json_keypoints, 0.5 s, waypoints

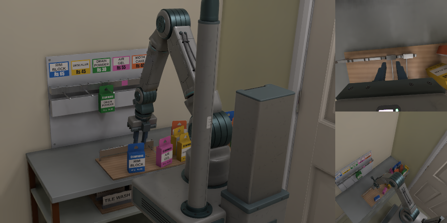R 533 -36 72, 21 -2 -98, -9 -100 0, 27. Base. Camera -882 835 818, 76 -54 -34, -57 -82 3
{"arm": {"points": [508.0, -33.5, 189.5, 534.8, -12.3, 72.1, 530.5, -58.9, 72.1]}, "base": [0.0, 0.0, 0.000]}

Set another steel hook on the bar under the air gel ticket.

{"arm": {"points": [506.3, -35.3, 179.4, 533.2, -18.4, 62.1, 529.9, -56.1, 62.1]}, "base": [-0.1, 0.0, 0.000]}
